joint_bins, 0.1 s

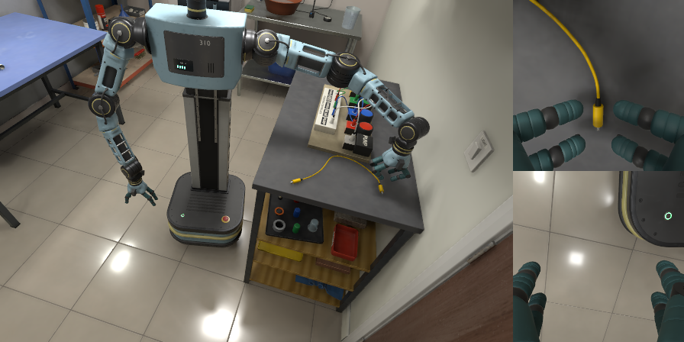R joints 19 30 -102 47 -137 19 149, 203 -291 449, 0 0 -100, 0 100 0, 112, tips 19 -66 131, 19 66 131, -19 66 131, -19 -66 131. L joints 47 84 -60 49 96 -78 -131, 335 712 894, -1 0 -100, 6 100 0, 24, tips 19 20 109, 19 -20 109, -19 -20 109, -19 20 109. Torso joints 714. Base. Camera 1060 209 1612, -70 4 -72, -4 99 9

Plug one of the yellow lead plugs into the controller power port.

128 128 128 128 128 128 128 255 128 128 128 128 128 128 128 128 128 128 128 128 128 128 128 128 128 128 128 54 128 128 128 128 128 128 128 128 128 128 128 128 128 128 128 128
